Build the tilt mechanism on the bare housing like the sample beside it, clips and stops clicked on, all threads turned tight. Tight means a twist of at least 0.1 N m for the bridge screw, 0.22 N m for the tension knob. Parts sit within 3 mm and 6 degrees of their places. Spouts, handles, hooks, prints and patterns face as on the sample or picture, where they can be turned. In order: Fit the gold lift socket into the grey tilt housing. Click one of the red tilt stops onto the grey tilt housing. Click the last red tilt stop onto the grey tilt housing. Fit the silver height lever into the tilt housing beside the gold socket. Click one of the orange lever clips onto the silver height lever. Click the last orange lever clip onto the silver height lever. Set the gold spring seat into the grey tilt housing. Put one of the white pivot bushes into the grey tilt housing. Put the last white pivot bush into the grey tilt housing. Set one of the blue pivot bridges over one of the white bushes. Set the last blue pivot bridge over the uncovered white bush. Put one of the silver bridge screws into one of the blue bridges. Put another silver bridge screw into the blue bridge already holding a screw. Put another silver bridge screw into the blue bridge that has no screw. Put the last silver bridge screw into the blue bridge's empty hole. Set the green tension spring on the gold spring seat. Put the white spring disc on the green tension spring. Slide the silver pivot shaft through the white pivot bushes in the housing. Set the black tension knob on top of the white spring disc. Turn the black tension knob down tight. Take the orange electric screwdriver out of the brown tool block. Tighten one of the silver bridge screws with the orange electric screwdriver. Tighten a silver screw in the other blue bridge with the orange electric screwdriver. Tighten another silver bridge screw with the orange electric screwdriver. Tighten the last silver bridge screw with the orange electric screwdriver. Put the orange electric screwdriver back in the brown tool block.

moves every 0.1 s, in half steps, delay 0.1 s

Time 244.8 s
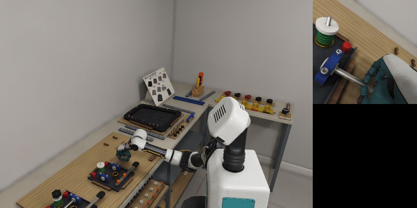C525 R451735548495600492413500549000t517536606i519555608m506545563r490543556l478542551e547703507

R483494462t503520489i506478479
R483494462
R483494462
R484496464
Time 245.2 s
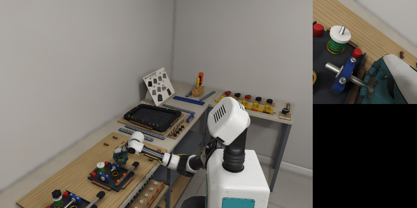C525 R448735541495600492413500549000t518535606i519555608m506545563r490543556l478542551e543706502

R489496473
R494496480
hold
R499496494
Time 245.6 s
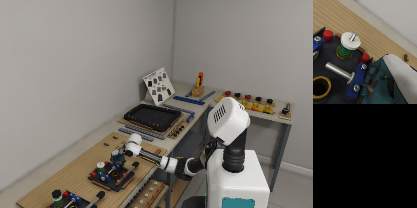C525 R445735536495600492413500549000t518535606i519555608m506545563r490543556l478542551e541708498

hold
hold
hold
Rt502511496i503487491
Rt500501500i500499500
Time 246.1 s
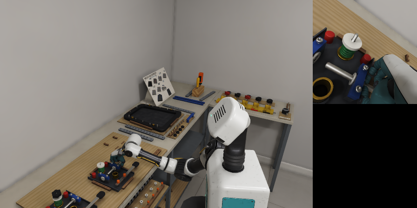C525 R445735535495600492413500549000t518535606i519555608m506545563r490543556l478542551e540708498

Rt500498500i500502500
Rt500496499i500504500
Rt500491499i499511499m500499503r500499502l500499501
Rt500490500i499512499m500499507r500498506l501498505
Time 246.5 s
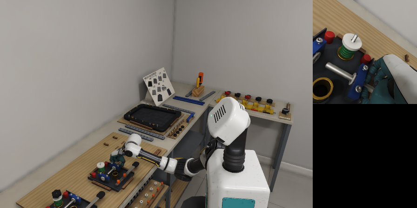C525 R445735535495600492413500549004t517533606i519557608m506545563r490543556l478542551e540708498

Rt500497500i499507499m500498507r500499504l500499504
Rm500499507r500499503l500499503
R506496503t500503500i500499500m500500505r500499505l500499504
R510496514502498498500l501499504
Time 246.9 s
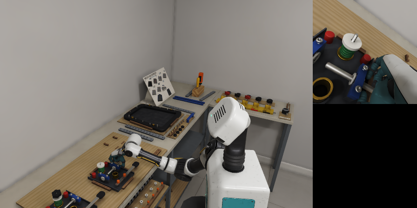C525 R445735535495600492413500549014t517526606i517567607m506543570r490541560l478540555e540708498

R517496530507498497500r500500504l501500504
R526498546511496494500m500500501
R529496550511496494500r500500501
R525496541509496496500
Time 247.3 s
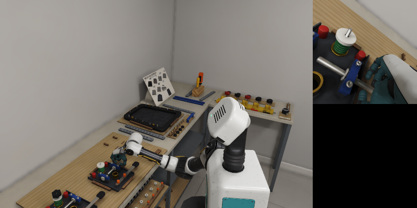C525 R447735541497600496412500548013t517528606i518567607m506543574r490540565l479539559e542707501

R515496525507498497500
hold
hold
hold
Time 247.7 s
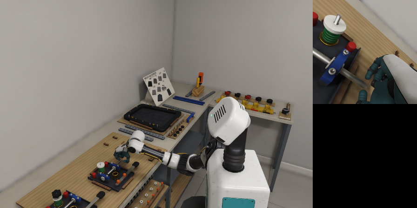C525 R451735547500600500411500546013t517528606i518567607m506543574r490540566l479539560e544705504

hold
Rt500505500i500495500
R502496498
Ri500495500
Ri500495500
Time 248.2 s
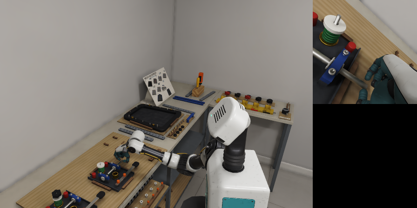C525 R451735547500600500411500546009t517530606i518565608m506543574r490540566l479539560e544705504

Ri500495500
Rt500501500i500495500
Rt500503500i500495500
Rt500504500i500495500
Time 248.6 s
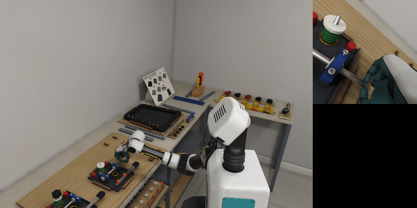C525 R451735547500600500411500546003t517533606i518558608m506543574r490540566l479539560e544705504

Rt501500500i500499499
Rt501502498i501497497m500500499r500500499l500500499
Rt501505497i501495496m500500497r500500497l500500497
Rl501500497
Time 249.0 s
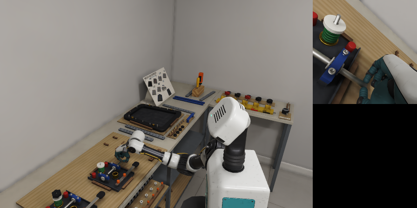C525 R451735547500600500411500546002t518533606i519557608m506543574r490540566l479539560e544705504

R499496494t500506498i501494498m500500497r500500497
R498496487m500500497r500500497l501501498
R495496483m500500497l500500498
R494496480t501506497i501494497m500500497r500500497l500500498
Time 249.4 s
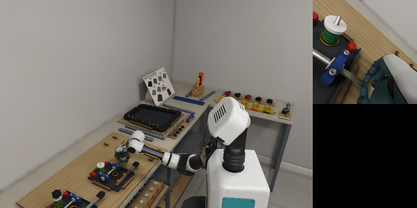C525 R450735546500600500411500546000t517534606i519556608m506543570r491540562l479539556e544705503

R493496482m500500497r500500497l500500498
R495496485
Rm500500497r499501498l500501498
hold
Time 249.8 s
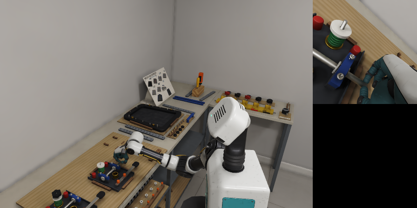C525 R449735543500600500411500546000t518535606i519556608m506543566r491540559l479540554e542706501

hold
R501496496m500501498r500501499l500501498
R501496494
R500496490
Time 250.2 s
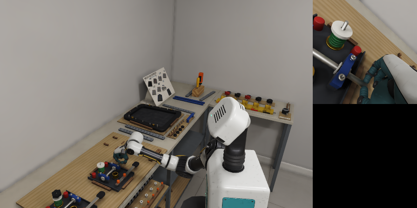C525 R449735543500600500411500546000t518535606i519556608m506544563r490541557l478541552e542706501

R498496487m500501500r500501499
R497496485
R495496485
R494496487
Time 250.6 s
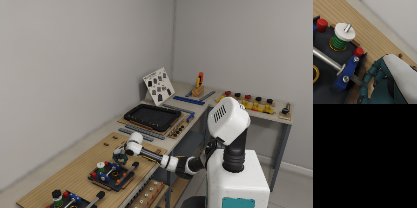C525 R448735541500600500411500546001t518535606i519556608m506545563r490542556l478542551e542707500

R496496487
R496496487
R496496487
R494496487
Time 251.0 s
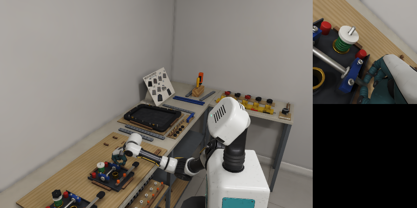C525 R447735539500600500411500546001t518535606i519556608m506545563r490542556l478542551e541708498

R494496487
R495496485
R496496487
R496496487
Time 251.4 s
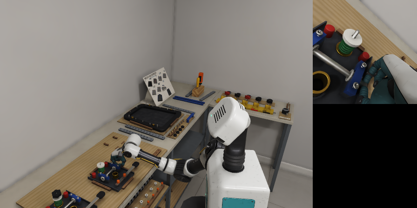C525 R446735537500600500411500546001t518535606i519556608m506545563r490542556l478542551e539709497

R496496487
R496496487
hold
hold
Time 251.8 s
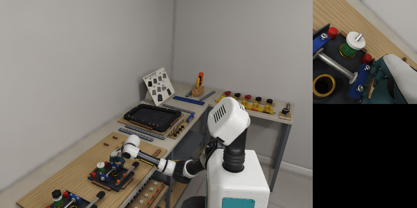C525 R445735535500600500411500546001t518535606i519556608m506545563r490542556l478542551e538709495

hold
Rt500503499i501497498
Rt499500500i500499500
Rt500498500i500502500
Rt500496500i499504500
Rt500491501i499511499m500499503r500499502l500499501
Rt500490502i499511499m500499507r500497503l501498505
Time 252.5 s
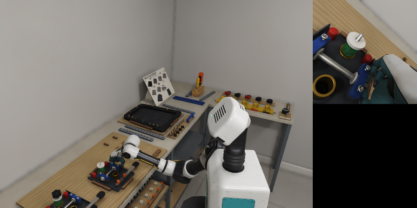C525 R445735535500600500411500546006t517532606i518559608m506545563r490542556l478541551e538709495

Rt500494500m500498507r500499506l500499504
Rt500501499i500502500m500499507l500499503
R502490498i500499500r500499503l500499504
R502478498m500500503r500500502l501499504
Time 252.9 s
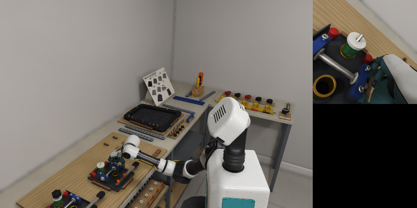C525 R445735535500600500411500546015t517525606i517568607m506543572r490540562l478540555e538709495

R500460498t500501500r500500502l501500504
R500440498i500499500r500500502
R502436498r500500502
R502444498r500500502
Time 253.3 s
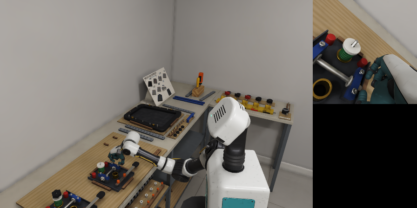C525 R445728535500600500411500546013t517527606i517567607m506543574r490540565l479539559e537708496

R503466496
hold
hold
Rm500500501
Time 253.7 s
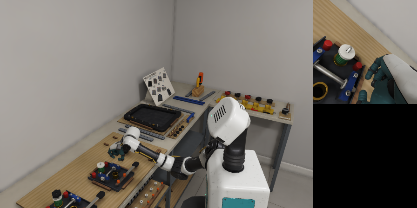C525 R445722535500600500411500546013t517527606i517567607m506543574r490540566l479539560e536706498

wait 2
Rt501498504i499504506
Rt501488514i498516515
Rt500473518i498530517
Rt498466512i499532509
Rt497473503
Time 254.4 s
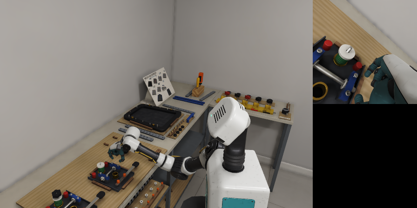C525 R445722535500600500411500546034t518515620i515584623m506543574r490540566l479539560e536706498

Ri501509498
hold
Ri500501500
R502494500t500509501i500494501
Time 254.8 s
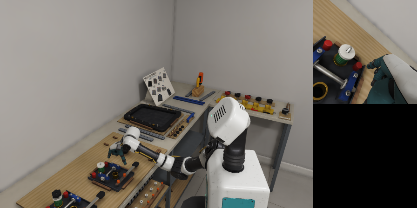C525 R445722535500600500411500546071t515489623i516605624m506543574r490540566l479539560e536706498

R503490507500502500500t500516501i500489501
R503484515500504500500i500485501
R505484529500506500500t500511500i500486501
R508490544500506500500i500487500
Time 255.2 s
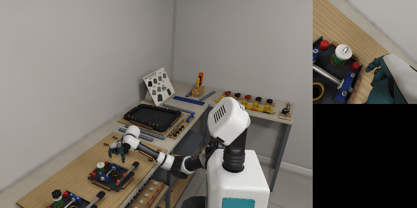C525 R445721536500600500412500547052t515502624i516594625m506543574r490540566l479539560e535705499

R510498553500506500500t500507500i500495500m500500499r500500499l500500499
R510502555t500506500i500497500m500501500r500501500l500499500
R510504555500504500500i500498500l500499500
R510504555500504500500t500502500i500496500l501500500
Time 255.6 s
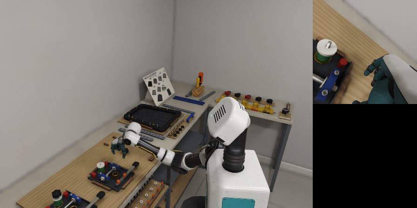C525 R446721546500600500414500550038t515510624i516584625m506543574r490540566l479539559e536701503

R510506553500506502500t500505500i500491500m500500498r500500498l500501498
R510506553500506502500t500501500i500498500m500499500r500499500l500501500
R510508553502506500500i500502500
R510508555502504500500m500500501l500500501
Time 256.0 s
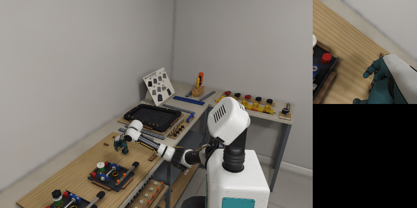C525 R448723557500600499415500553031t515514624i516577626m506544573r490540565l479539558e536698507

R508510552502504500500
R510508553500504500500
R511510551500506500500
R509512549500506500500
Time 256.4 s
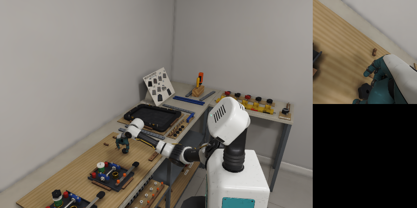C525 R449725567500600499417500556034t515513624i516581625m506544574r490540566l479539559e534694509

R507514538502506500500
R506514523502504500500
R504508509
hold
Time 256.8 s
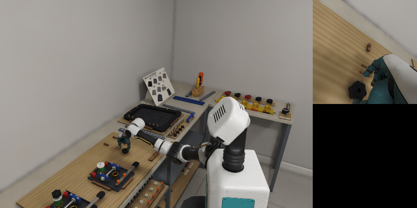C525 R451729576500600500419500559034t515513624i516581625m506544574r490540566l479539559e531690510

hold
hold
R505502497500492500500t500506500i500495500
R507512497500484500500
R507522497500484500500
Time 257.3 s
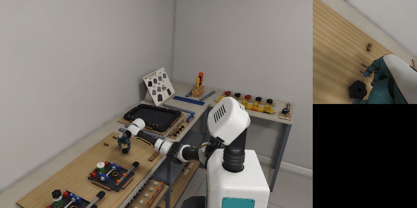C525 R451730576500600500417500556031t515516624i516578626m506544574r490540566l479539559e531690510

R505526497500488500500t500504500i500495500
R505518497t500504500i500495500
Rt500504500i500495500
Rt500504500i500495500
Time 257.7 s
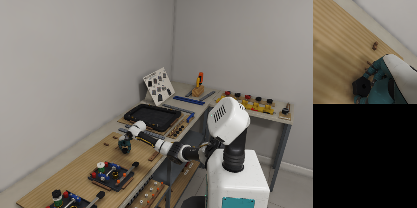C525 R451735576500600500414500550022t515521625i516572626m506544574r490540566l479539559e531690510

Rt499504500i499500500
Rt500503499i500496499
Rt501507498i501492498m500500497r500501498l500500498
Rt501510497i501487497r500500497
R501494496i501489498m500500497l501500497
R500486492t500511498i501489498m500500497r500500497
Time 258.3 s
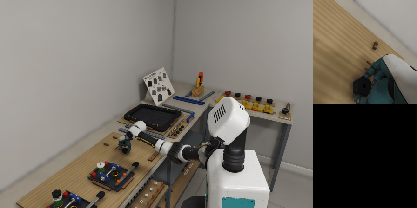C525 R452735576500600500414501550019t515523624i515570625m507544572r490540564l479539558e532691510

R496474487502496502500m500500497r500500497l501501498
R487462471502488502500m500500497r500500497l500500498
R477454453500480500500t501511498m500500497r500500497l500500498
R463450430500476500500
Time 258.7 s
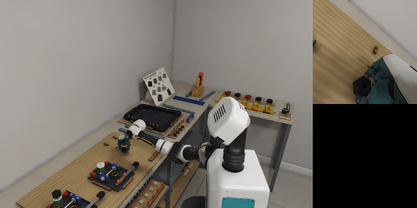C525 R450730573500600500411499546019t515523624i515570625m507544568r491540560l479540555e532691510

R453450416500476500500m500500497r500501497l500501498
R449452405500474500500
R449454407500472500500m500500497l500501498
R449456407500470500500m500501498r499501499l500501498
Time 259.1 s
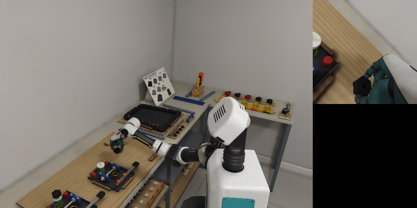C525 R441722557500600500405500531019t515523624i515570625m507544565r491541558l479541553e529692507

R449456407498470500500
R449458405498472500500
R449460407500474500500r500502499
R453470416500474500500
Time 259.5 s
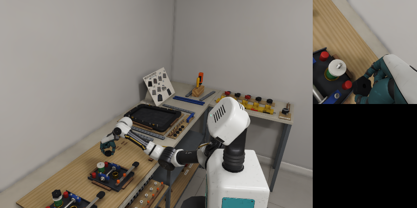C525 R430714539500600500401500512020t515523624i515570625m507545563r490541557l478541551e520692500

R461480427500476500500
R475496450500482500500
R487508473500490502500
R496508489
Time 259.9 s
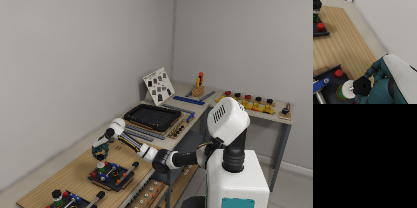C525 R423712527500600500400500498020t515523624i515570625m507545563r490543556l478541551e512691493

hold
R503496496500500500500
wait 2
R502496498
R502502498
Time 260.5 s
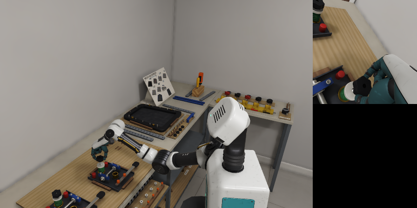C525 R423713526500600500400500497020t515523624i515570625m507545563r490543556l478541551e512691492

R505506497
R505508497
R503506496
R502506498
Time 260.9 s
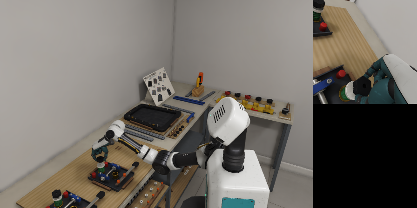C525 R423715526500600500400500497020t515523624i515570625m507545563r490543556l478541551e513692492

R502506498
R502508498
R500506498
R501506496
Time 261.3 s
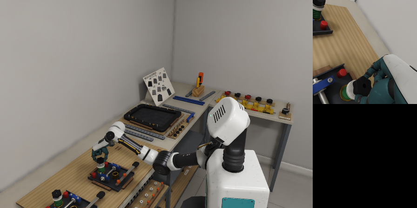C525 R423717526500600500400500497020t515523624i515570625m507545563r490543556l478541551e513693492

R501502496
R503500496
hold
R502496498
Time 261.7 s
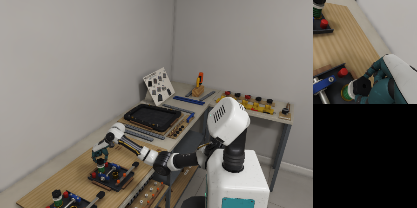C525 R423718526500600500400500497020t515523624i515570625m507545563r490543556l478541551e513693492

hold
Rt501508498i501492498
Rt500503500i500497500
Rt500499500i500501500
Rt500497500i500503500
Rt500495500i500505500
Rt500491500i500510500m500499505r500498503l500500503
Rt500493500i500507500m500498507r500498506l500499503
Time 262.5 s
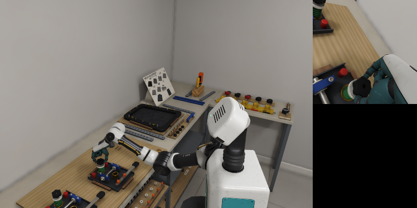C525 R423718526500600500400500497025t515519624i515573625m507545563r490543556l478541551e513693492

Rt500496500m500498507r500499505l501498506
Rm500500506r500500503l500499504
Rr500500502l500500503
Rm500501503r500500502l500500502
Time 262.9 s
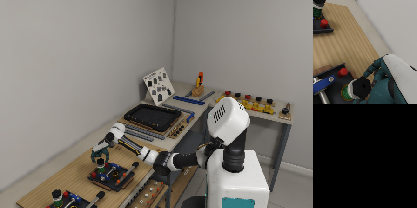C525 R423718526500600500400500497034t515513624i515580625m507543571r490541562l479540556e513693492

R511492498r500500502
R520490500r500500502
R522490510500498500500r500500502l500500501
R519494520
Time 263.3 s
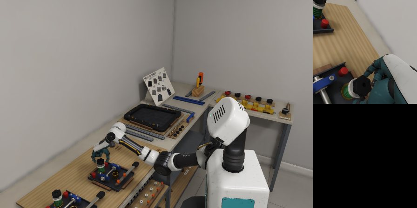C525 R424718527500600500400500497034t515513624i515580625m507544574r490541564l478540558e515694493

R523496529500496500500r500499501
R535496529500496500500r500499501l501499501
R548496517500496500500i500496500
R553496500500496498500i500494500
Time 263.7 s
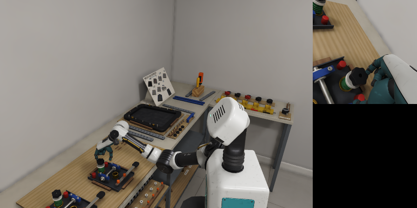C525 R428718531500600500400500494036t515513624i515585625m507544574r490540566l478540559e518694497

R546498474500494498500i501493500
R533498457500494500500i502493500
R511498445500494500500i502496500
R490498447500494500500i502500500
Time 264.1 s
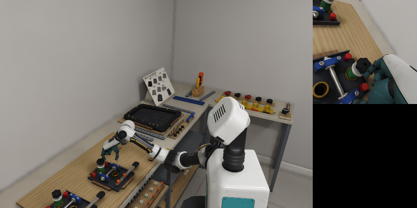C525 R437717530500600500400500492033t515513624i514577625m507544574r490540566l479539560e528698501

R468498457498494500500i501502500
R456500475498494500500i501504500
R452498497500494500500i500506501
R456498518500494500500i499508501
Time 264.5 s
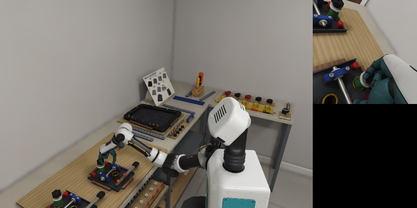C525 R433717522500600500401500488031t515513624i516573625m507544574r490540566l479539560e523699496

R469496537500494500500i498508501
R487498548i498506500
R511496549502496500500i498503500
R529496542502496500500i498500500
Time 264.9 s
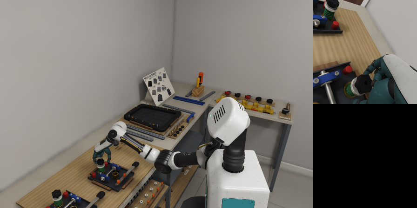C525 R426718527500600499401500484036t515513624i516584626m507544574r490540566l479539560e515692495

R544494527502496500500i499497500
R551496508500496500500i500494499
R550496485500496500500i501493499
R539496465500494500500i502492500
